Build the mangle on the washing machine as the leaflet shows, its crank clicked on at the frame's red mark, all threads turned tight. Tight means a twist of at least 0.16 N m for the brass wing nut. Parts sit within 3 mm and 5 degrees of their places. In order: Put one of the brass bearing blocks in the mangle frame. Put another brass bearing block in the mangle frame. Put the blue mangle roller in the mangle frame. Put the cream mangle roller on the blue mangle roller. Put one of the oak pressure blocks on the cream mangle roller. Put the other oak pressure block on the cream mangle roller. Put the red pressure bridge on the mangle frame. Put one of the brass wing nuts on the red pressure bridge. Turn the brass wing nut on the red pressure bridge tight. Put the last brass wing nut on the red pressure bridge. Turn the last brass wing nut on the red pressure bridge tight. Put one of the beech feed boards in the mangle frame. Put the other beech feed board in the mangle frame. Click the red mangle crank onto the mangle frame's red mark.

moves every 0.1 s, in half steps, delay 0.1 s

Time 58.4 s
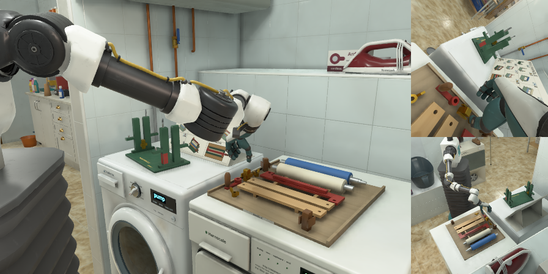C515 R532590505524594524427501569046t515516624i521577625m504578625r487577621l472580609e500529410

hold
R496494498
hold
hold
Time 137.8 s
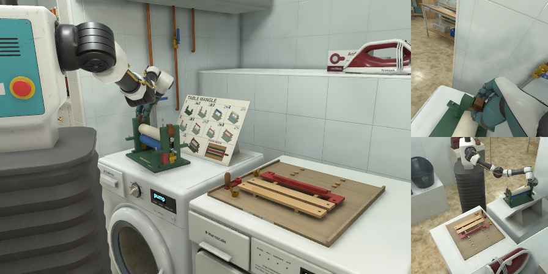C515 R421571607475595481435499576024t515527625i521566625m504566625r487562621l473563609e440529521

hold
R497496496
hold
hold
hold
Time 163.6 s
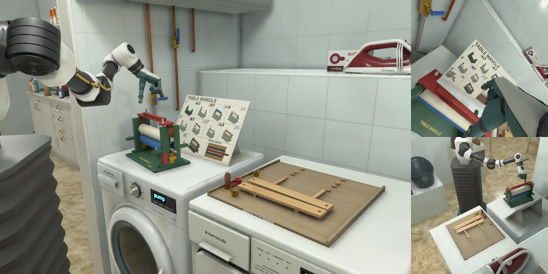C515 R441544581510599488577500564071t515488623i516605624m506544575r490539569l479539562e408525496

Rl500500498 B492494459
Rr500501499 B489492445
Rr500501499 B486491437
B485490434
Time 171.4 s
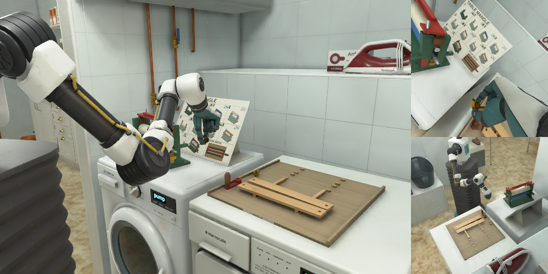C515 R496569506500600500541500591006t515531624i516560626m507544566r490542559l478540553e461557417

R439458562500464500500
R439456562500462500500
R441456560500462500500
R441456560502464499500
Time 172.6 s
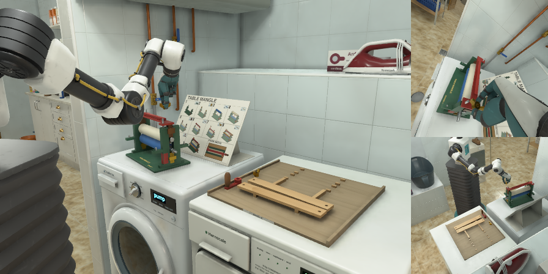C515 R458544546500600500460500592006t515531624i516560626m507544566r490542559l478540553e439532463

Rm500501498r499501498
Rm500500498r500501498l500501498
Rm500500498r500501498
R496496498
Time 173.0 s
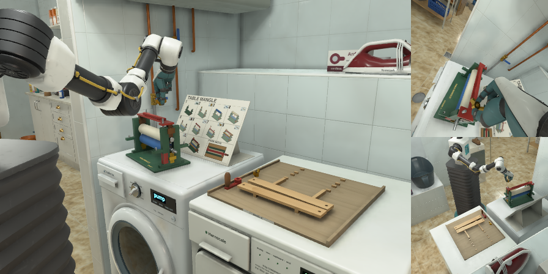C515 R455542549500600500455500589006t516531624i516560625m507545565r490543558l478541552e438528465

hold
R494496500
R496496498
hold
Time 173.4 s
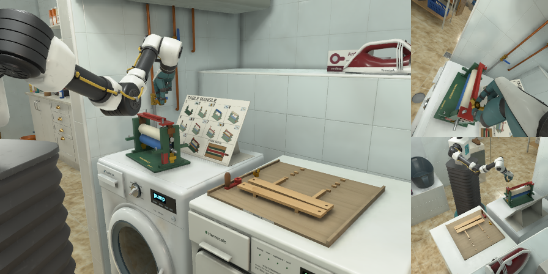C515 R455542549500600500455500589006t516531624i516560625m507545563r490543556l478542551e438528465

hold
R499526496
R502554496
R502560496
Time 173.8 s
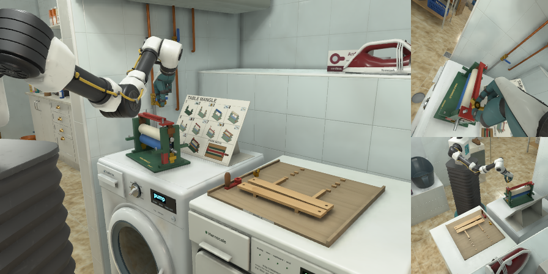C515 R455544549500600500455500589006t516532624i516560625m507545563r490543556l478542551e438529464

R499542498
R496520498
hold
hold
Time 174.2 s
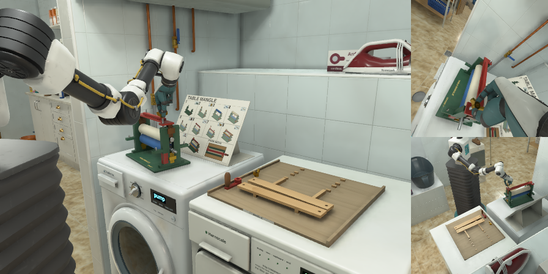C515 R456555549500600500455500589006t516532624i516560625m507545563r490543556l478542551e437534462

R497496497
hold
R499498498
R499500498
R499502498
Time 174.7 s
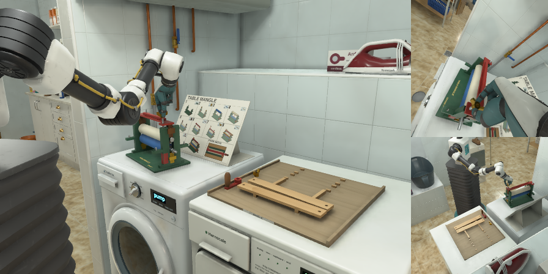C515 R456555549500600500455500589006t516532624i516560625m507545563r490543556l478542551e437534462

R499502498
R497502500
R496504498
R496506498
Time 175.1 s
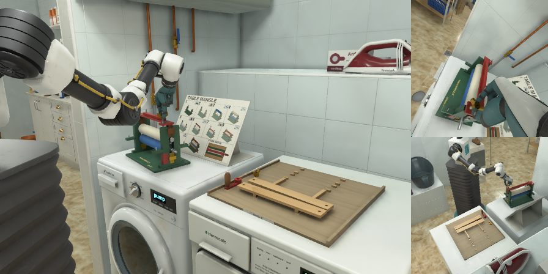C515 R456556549500600500455500589006t516532624i516560625m507545563r490543556l478542551e438534462

R497506497
R497506497
R497506497
R497504497
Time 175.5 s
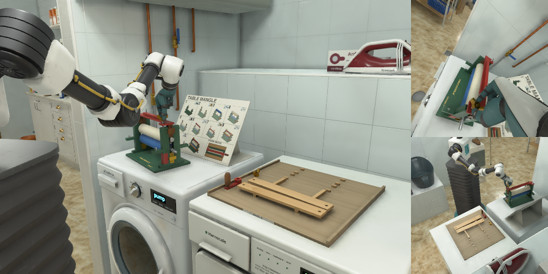C515 R456558549500600500455500589006t516532624i516560625m507545563r490543556l478542551e437535461

hold
R497498500
Rt499508498m500500499
hold
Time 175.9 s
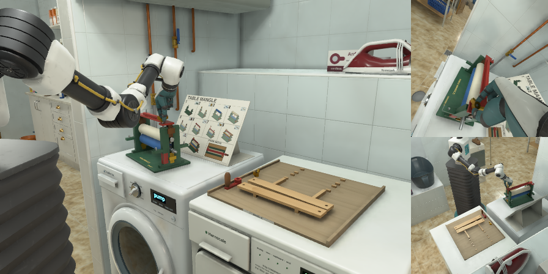C515 R456559549500600500455500589006t516532624i516560625m507545563r490543556l478542551e437535461

Rt500504499i501496499
Rt501500500i500501500m500500501
Rt501498500i500502500
Rt500496500i499504500
Rt499490500i499512500m500500502r500499502l500499501
Rt499489500i499512500m500498504r500498504l500499503
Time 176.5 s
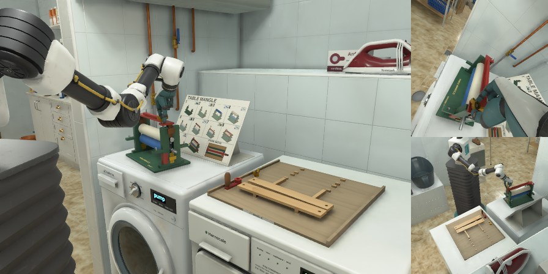C515 R456559549500600500455500589011t516528624i515563625m507545564r490543556l478541551e437535461

Rt500493500m500499503r500499503
Rm500499507r500499507l501499506
R497496497m499500506r500499505
Rm499500505r500499505l500500503
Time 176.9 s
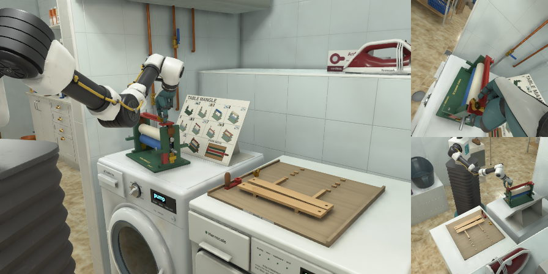C515 R456559549500600500455500589024t516519624i515574625m507543570r490541563l478540556e437535461

R508492494t499500500m500500503l500500502
R528482487
R539480481
R535488473
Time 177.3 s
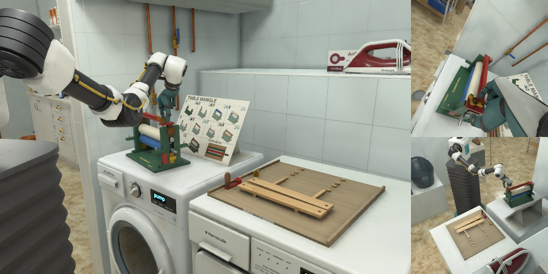C515 R460557548500600500455500589025t515519624i515574625m506543574r490540566l478540559e439535460

R520496470
R507498465
R490496467
R477496470i501496500
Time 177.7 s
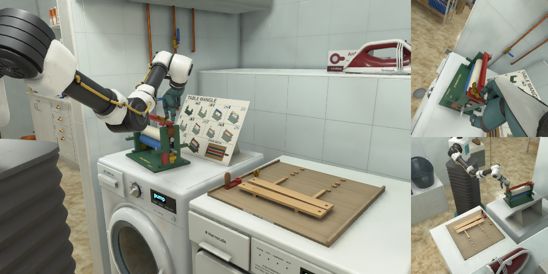C515 R464557542500600500455500589026t515519624i514577625m507543574r490540566l478540559e444538457

R465496480
R458498494i501495500
R457498508
R460498518i502496500
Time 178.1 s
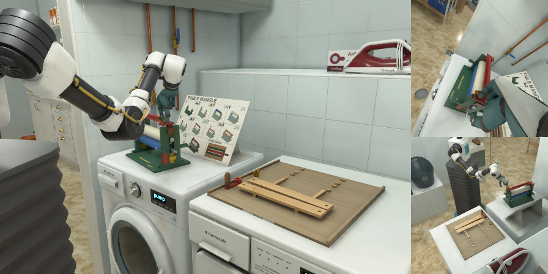C515 R458557539501600501456500590025t515519624i514574625m507543574r490540566l478540559e441543454

R471498527i502499500
R490498535
R509498532i500504501
R526498525i500506501
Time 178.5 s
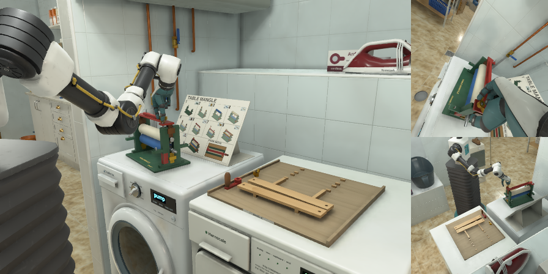C515 R454557545500600500455500589022t515519624i516569625m507543574r490540566l478540559e437540458

R536496512i499506501
R537496498
R534496484i498503500
R527496472
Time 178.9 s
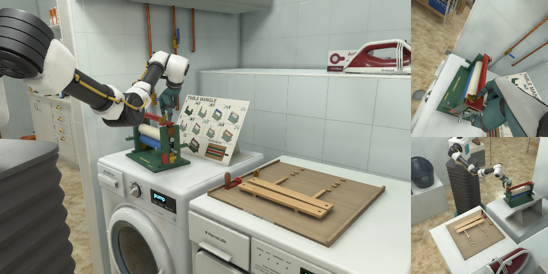C515 R461557547500600500454500589026t515519624i516577626m507543574r490540566l478540559e441535460

R513496466i499498499
R495496463i500495499
R480496467i500494499
R467496476i501494499
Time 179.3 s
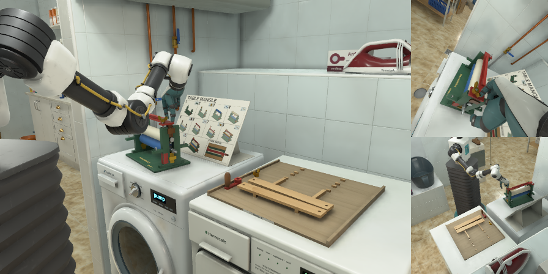C515 R464557540500600500455500589027t515519624i514579625m507543574r490540566l478540559e444539456

R458496491i501494500
R456496503i502494500
R459498516
R468500524
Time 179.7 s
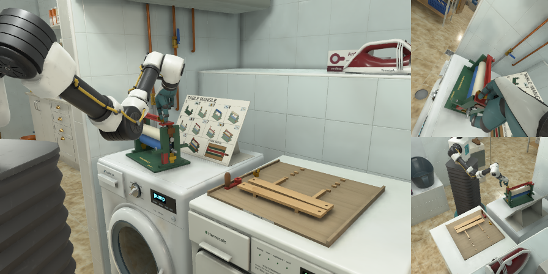C515 R457557539500600500456500590023t515519624i515571625m507543574r490540566l478540559e440543454

R486498533i500503501
R503498534i500505501
R519498529i500506501
R533498517i499505500
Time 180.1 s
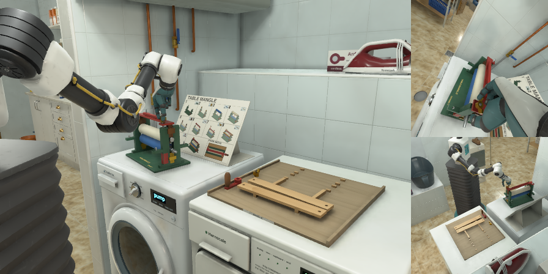C515 R454557545500600500455500589022t515519624i516570625m507543574r490540566l478540559e437539459

R538496502i499506500
R538496486
R529496476i499501500
R516496466
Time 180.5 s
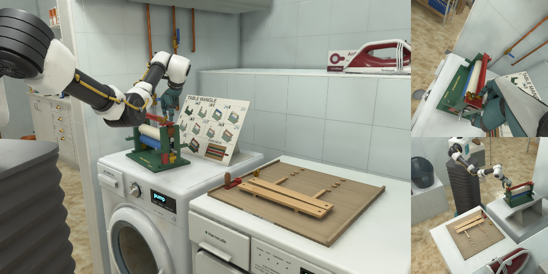C515 R463557546500600500455500589027t515519624i515578625m507543574r490540566l478540559e442535460

R499496464i499496500
R484496466i500495500
R471496475i500494500
R459498485i501493500
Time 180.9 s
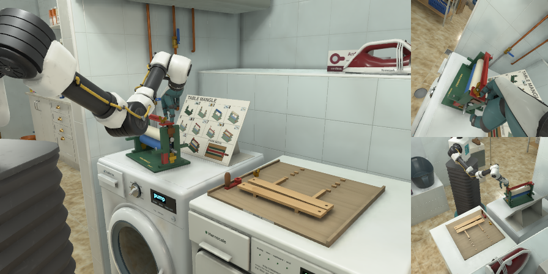C515 R463557539500600500455500589027t515519624i514579626m507543574r490540566l478540559e444540455

R456498498i501493500
R458498512i502494500
R464498522
R477498532
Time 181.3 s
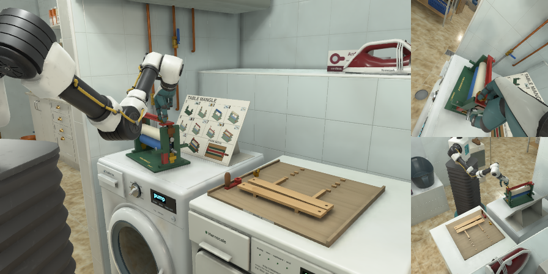C515 R456557540500600500455500589022t515519624i515569625m507543574r490540566l478540559e439543455

R498498535i500504500
R516498531i500506500
R531498518i500507500
R538496505i499506500
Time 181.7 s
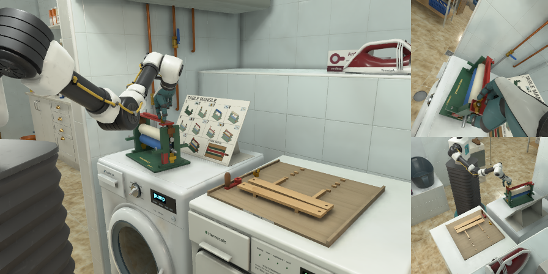C515 R455557546500600500455500589022t515519624i516569625m507543574r490540566l478540559e438537460

R538494492i499504500
R532494479
R520496468i499499500
R506498464
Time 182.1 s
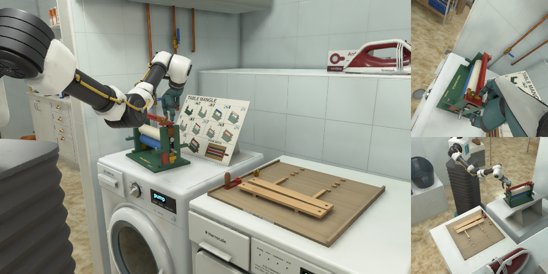C515 R463557546500600500454500589026t515519624i516578625m507543574r490540566l478540559e443535459

R489498465i499496500
R474498469i500495500
R463498481i501494500
R456496495i501493500
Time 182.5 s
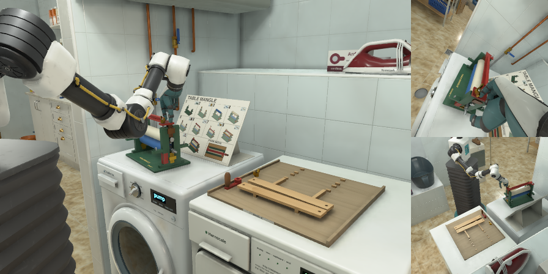C515 R461557539500600501455500589027t515519624i513578625m507543574r490540566l478540559e443542454

R457498510i502494500
R460498521i502495500
R471500527i502497500
R489498533
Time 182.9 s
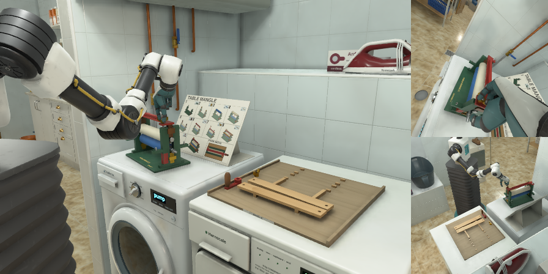C515 R456557541500600500456500590022t515519624i515569625m507543574r490540566l478540559e438543456

R509498532i500505501
R528498524i499506501
R533496511i499506500
R531496500i499506500
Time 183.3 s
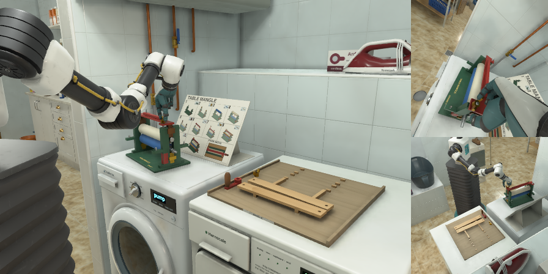C515 R457558547500600500455500589023t515519624i516572626m507543574r490540566l478540559e438537460

R524496491i499503500
R517496489i499501500
R511496485i499499500
R510496484i499496499
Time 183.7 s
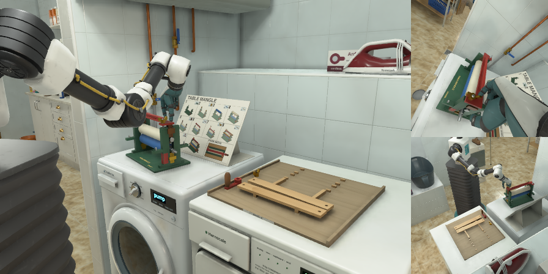C515 R462558546500600500454500589027t515519624i515580626m507543574r490540566l478540559e442535459

R509496482i499493499
R509496482i499490499
R508496485i500487499
R507496486i500484499
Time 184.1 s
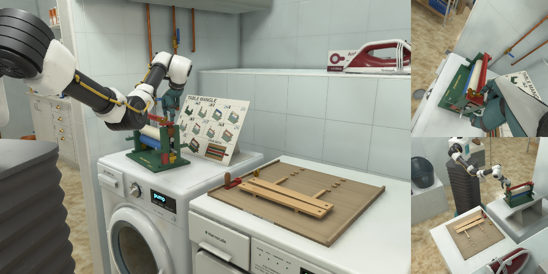C515 R463558544500600501454499589030t515519624i514585625m507543574r490540566l478540559e443537458

Ri501481499
Ri501479498
Ri502477498
Ri502475497
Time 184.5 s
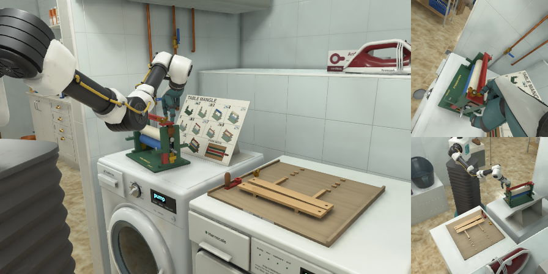C515 R463557544500600501454499589030t515519624i514585625m507543574r490540566l478540559e444537457

Ri502473497
Ri503472496
Ri503471495
Ri504470495
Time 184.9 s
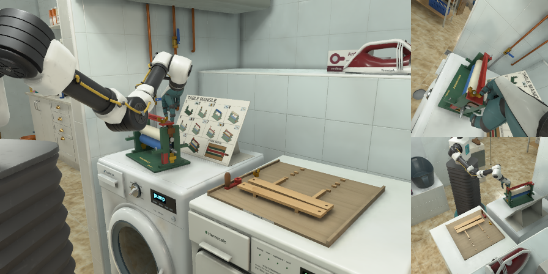C515 R463557544500600501454499589029t515519624i514582626m507543574r490540566l478540559e444537457

Ri504470494
Ri504469493
Ri504469493
Ri504469492
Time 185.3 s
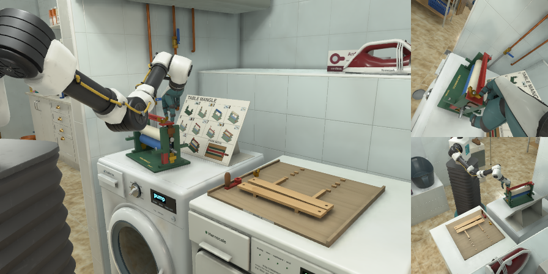C515 R463557544500600501454499589027t515519624i514579626m507543574r490540566l478540559e444538457

Ri504468492
R502496493i504467491
R497494505i504467491
R494480508i504468491
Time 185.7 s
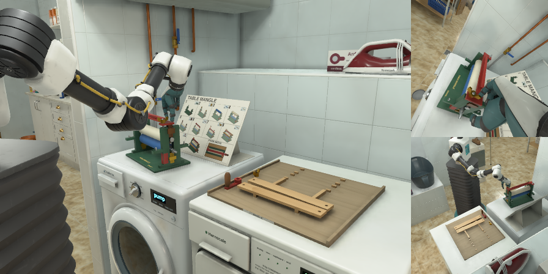C515 R463557545500600501455499589026t515519624i515577626m507543574r490540566l478540559e443537457

R497458500
R500434494i503476492
R499422493i501496498
R494436500i497521506
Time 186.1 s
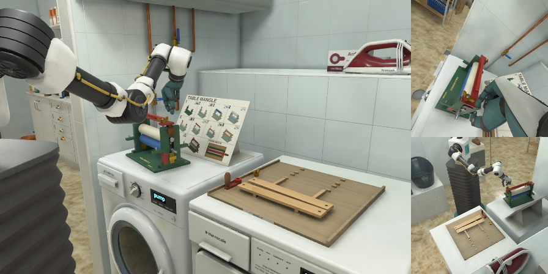C515 R463550546500600500455500589011t515519624i518548618m507543574r490540566l478540559e443533460

R493470504i497525507
Ri498518504
hold
hold
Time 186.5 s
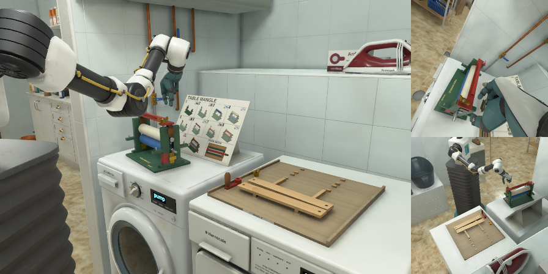C515 R463543546500600500455500589023t515519624i515572625m507543574r490540566l478540559e443528463

R499494496
hold
B506500500
B516499500
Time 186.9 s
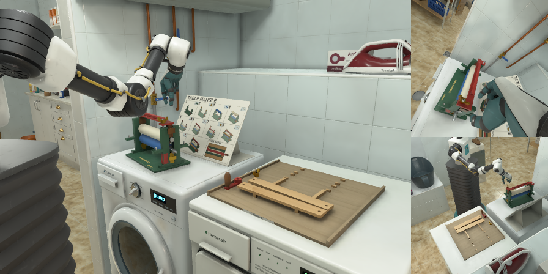C515 R463542546500600500455500589025t515519624i515574625m507543574r490540566l478540559e443528463

B526497501
B532497501
B535497501
B533497500
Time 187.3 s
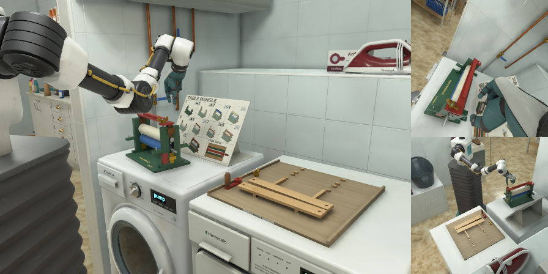C515 R466543558500600500455500589025t515519624i515574625m507543574r490540566l478540559e446528473

B527497501
R494492490 B518498501
hold
hold
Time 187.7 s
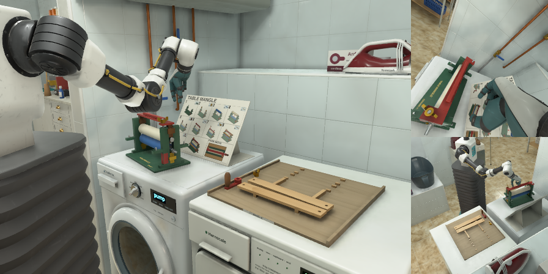C515 R469543569500600500454500589025t515519624i515574625m507543574r490540566l478540559e450529484

hold
hold
hold
hold
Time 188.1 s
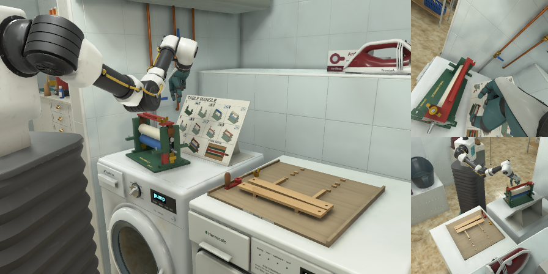C515 R469542566500600501454500589025t515519624i515574625m507543574r490540566l478540559e450529484

hold
hold
hold
R517508483500516500500t500505500i500496500
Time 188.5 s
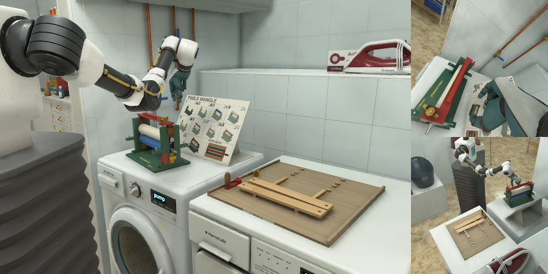C515 R469543568500600500454500589025t515519624i515574625m507543574r490540566l478540559e450528484

R541524471500530500500
R551532465500536500500t500505500i500496500
R550530466500536500500
R548530467500536500500t502514497i502486497m500500498r500500498l501500499
